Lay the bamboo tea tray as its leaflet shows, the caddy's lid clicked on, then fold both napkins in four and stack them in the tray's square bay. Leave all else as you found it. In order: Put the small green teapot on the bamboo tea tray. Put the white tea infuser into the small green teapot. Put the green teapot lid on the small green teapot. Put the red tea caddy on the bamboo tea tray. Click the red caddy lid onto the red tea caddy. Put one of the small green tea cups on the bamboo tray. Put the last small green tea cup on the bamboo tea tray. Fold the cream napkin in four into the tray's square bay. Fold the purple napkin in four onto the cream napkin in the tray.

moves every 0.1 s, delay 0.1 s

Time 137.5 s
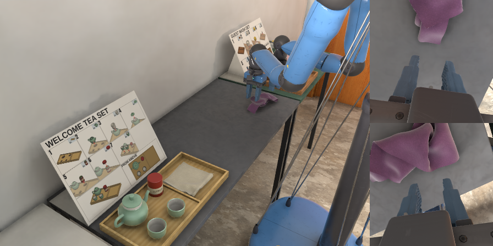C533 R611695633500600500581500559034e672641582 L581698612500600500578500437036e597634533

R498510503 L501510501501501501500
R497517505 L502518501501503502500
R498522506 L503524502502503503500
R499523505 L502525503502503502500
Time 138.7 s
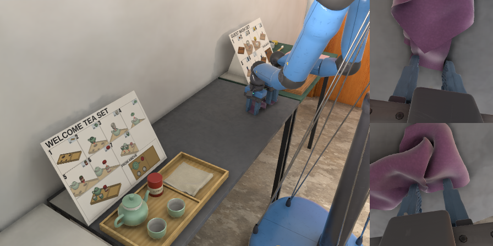C533 R610715636500600500581500559034e669641584 L582717613496600503574505433036e597633536

hold
R500500500500500500490
R500500500500500500490
R500500500500500500490
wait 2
R500500500500500500490
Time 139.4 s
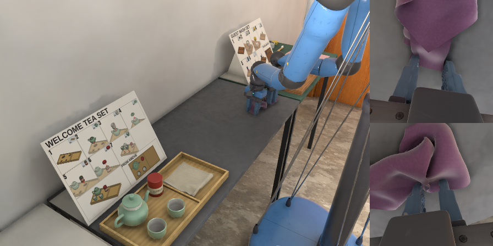C533 R610715636500600500581500559024e669641584 L582717613496600503574505433036e597633536

R500500500500500500490
R500500500500500500490
R500499500500500500491
R500499500500500500493
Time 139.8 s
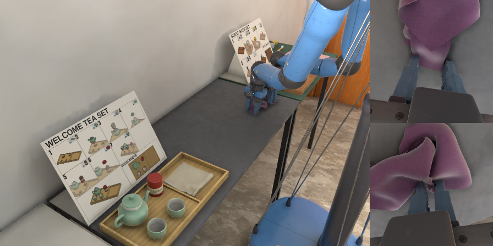C533 R610715636500600500581500559014e669641584 L582717613496600503574505433036e597633536

R500500500500500500493
hold
R500500500500500500495
hold
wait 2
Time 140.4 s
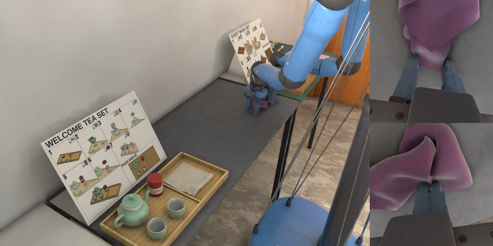C533 R610715636500600500581500559004e669641584 L582717613496600503574505433036e597633536

hold
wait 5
R499500500
hold
hold
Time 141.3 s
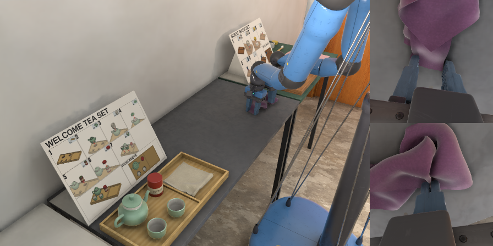C533 R610715636500600500581500559002e669641584 L582717613496600503574505433036e597633536

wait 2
L500502500
L500503500
L500503500500500500490
L500503499500500500490
L500503499500500500490
hold
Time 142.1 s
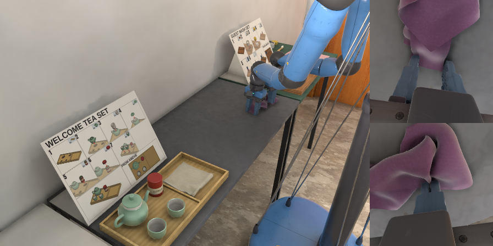C533 R610715636500600500581500559002e669641584 L582717613496600503574505433033e597633537

L499503499500500500490
L499503499500500500490
L500503499500500500490
L500503499500500500492
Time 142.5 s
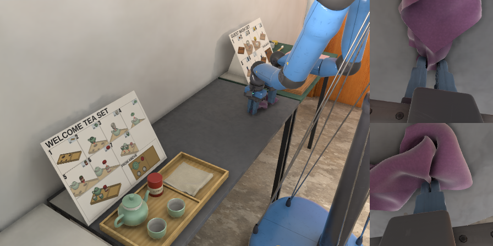C533 R610715636500600500581500559002e669641584 L582717613496600504574505433014e597633537

L500504499500500500493
L500504499500500500495
hold
hold
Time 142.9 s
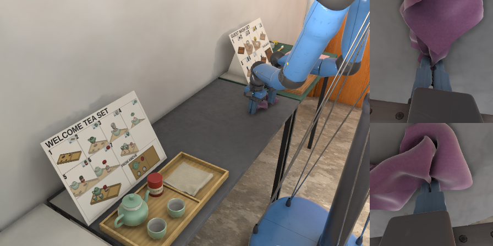C533 R610715636500600500581500559002e669641584 L582717613496600504574506433007e597633536

L500503498499500500500
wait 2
L500499499
L500499498
hold
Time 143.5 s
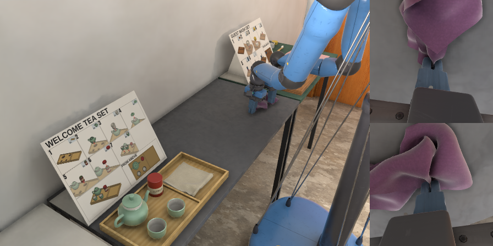C533 R610715636500600500581500559002e669641584 L582717613496600504574505433003e597633536

hold
hold
R500495500500500500506 L500494500
R500487500 L500486500
R499476500 L499474499499500499500
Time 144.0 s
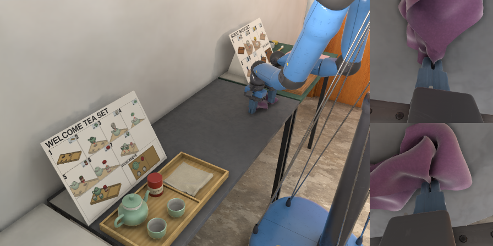C533 R610713636500600500581500559002e670641584 L582715613496600503574505433003e597634535

R497466500500498500500 L496463498498500498500
R492459501500493501500 L489456498499500497500
R487458502500489501500 L483456496499499497500
R483466503500485502500 L477464494500499497500
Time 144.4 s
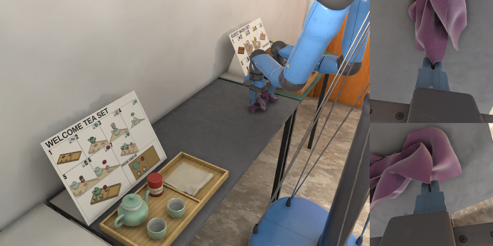C533 R607695636498600501575501566002e669641585 L577696612500600502575502434003e596634533

R480475504500483502500 L473473493501499497500
R479482505500482502500 L472481492501498498500
R479487505500482503500 L472487493501498498500
R479489504500482503500 L473489493501499498500
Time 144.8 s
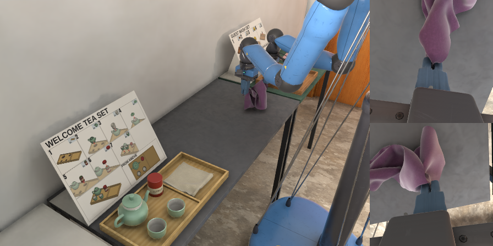C533 R599687638495600500557503582002e663641590 L567687609503600504576500435003e591634532

R479490504500483503500 L473489492501499499500
R479490505500483503500 L473490492502499499500
R479490505500482503500 L473490493502499499500
R479490504500482503500 L473490493501499499500
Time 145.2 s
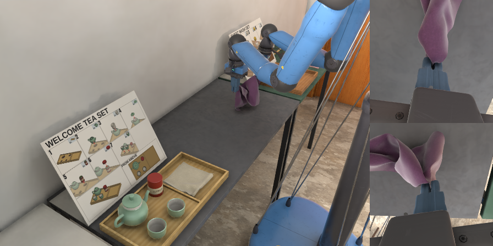C533 R588682641490600498529505596002e656641595 L553682606506600507577500436003e587634531

R479490505500483503500 L474490492501498498500
R479489505500483502500 L474490492502498498500
R479489505500482503500 L474489492502499499500
R478490505500482503500 L474489492502499499500
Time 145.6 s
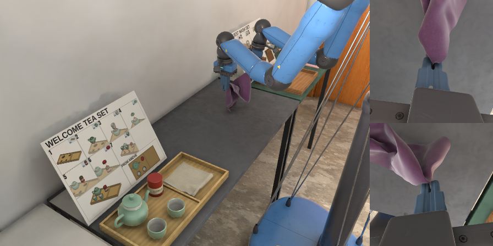C533 R579678643487599495502506600002e648639600 L541678602508599509578499438003e581632532

R478490505500482503500 L474490492502499499500
R479489504500482503500 L474490491502499499500
R479489505500483503500 L474490491502498499500
R478490505500483503500 L475490492502498499500
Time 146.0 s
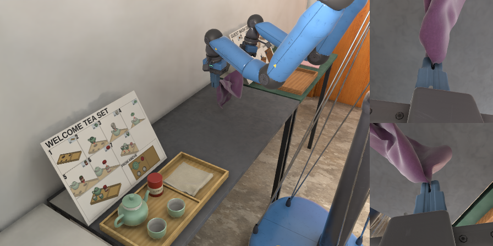C533 R570674645485599491478505597002e640636606 L531674599510599513579500439003e575630532

R478490505500483503500 L475490492502499499500
R478489505500482503500 L474490491501499499500
R478489506499482503500 L475490491501499498500
R478490506500483502500 L475489492502499498500
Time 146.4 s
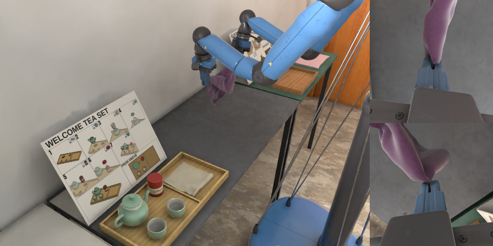C533 R560669648484598487452504588002e631632612 L519669596512598515581500441003e568627533

R477490506500483503500 L475490492502498499500
R477489505500482503500 L475490491502498499500
R478489505500483503500 L476489491502499499500
R479490505500484503500 L478490491502499499500
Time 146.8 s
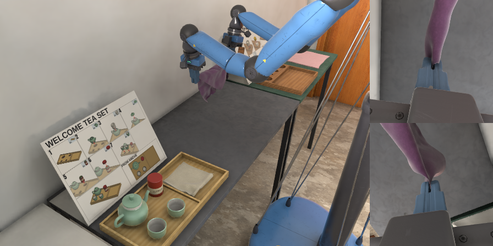C533 R549664651485597482428502569002e622626618 L507664592514597519582499443003e561623533

R482491504499486502500 L480491493502499500500
R487493503500490501500 L486494495501499500500
R493496503500494501500 L492496496
R498498502 L497498498
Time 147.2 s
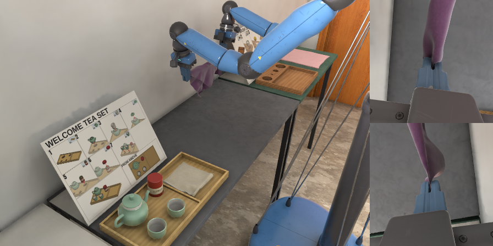C533 R543662652486597479418500557002e616620621 L501662590514597521583500444003e556621532

R500499501
hold
hold
hold
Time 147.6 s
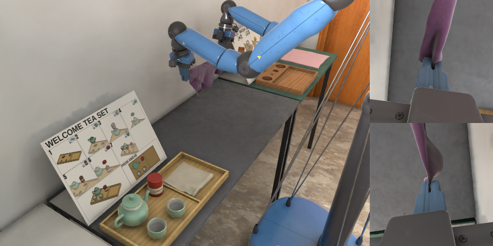C533 R542661652485596478417500556002e616620621 L500662589514597521583500444003e556620532

hold
hold
hold
hold
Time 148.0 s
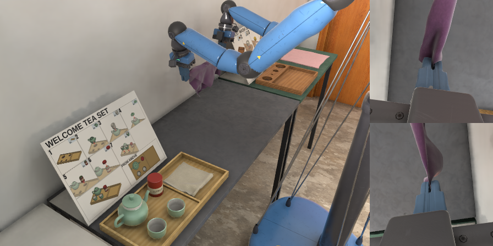C533 R542661652485596478417500556002e616620621 L500662589514597521583500444003e556620532

hold
hold
R503505498 L502505498
R506513496 L505512496
R511524493 L511524492
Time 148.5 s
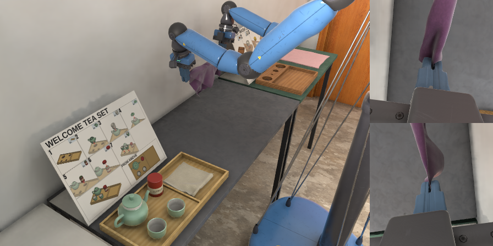C533 R544666651485596478417500556002e617622620 L502666588514597521583500444003e558622532

R516533490 L516533489501500500500
R523537486 L523537485
R529536482 L529536481
R536527477500499501500 L536527476501499500500
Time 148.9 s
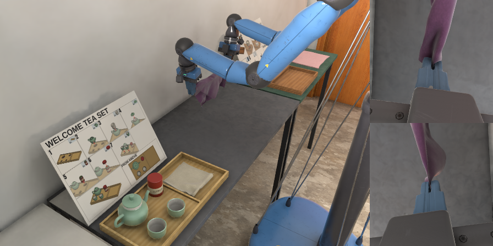C533 R553680645485596478418500557002e628630613 L511680582514597522583500444003e568630524

R541518473499499501500 L541518473501499499500
R544514472499500501500 L543514471501500499500
R544514472499500502500 L543514472502500500500
R541519473502500503500 L541519473502500503500
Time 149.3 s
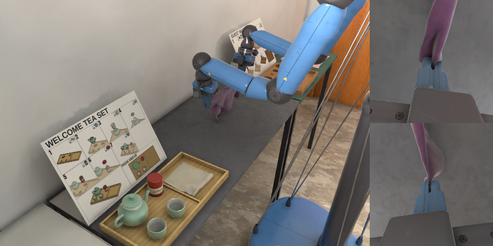C533 R571687633483596477417499556002e647639601 L529687570515596524583501445003e586639511

R538524475505501504500 L538524475502500507500
R536528476507501506500 L536528476503500509500
R534530478509500508500 L534531477503500511500
R533531479510500508500 L533532478503499512500
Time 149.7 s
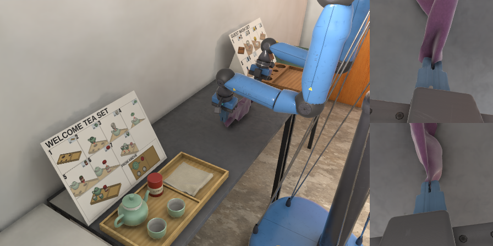C533 R589701621473596489419483556002e669641586 L547701558500596529582517445003e609641496

R533531479510501507500 L533531479503499512500
R531530480510501507500 L531529480503499511500
R526526483508501507500 L526526482502499510500
R519519488506500505500 L519519487502500508500
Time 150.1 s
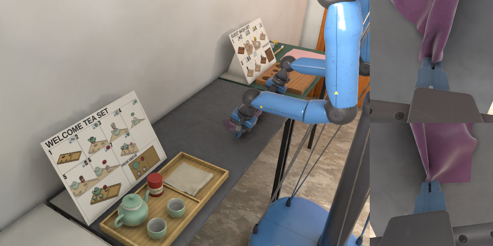C533 R600712613465593501421470554002e689637575 L558712550486594532579530447003e625637481

R511512493504500503500 L511511493501500505500
R505505497 L505505497
hold
L500501500
